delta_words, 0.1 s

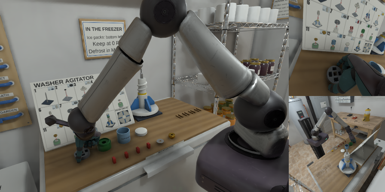R -258 405 528, -26 97 -1, -3 0 100, 45, tips 15 5 124, 15 88 125, 6 44 74, -10 40 66, -21 39 60. Base. Camera 432, -1 33 95, 100 4 0

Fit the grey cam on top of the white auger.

R close 6t500504500i500495500m500500499r500500500l500500500
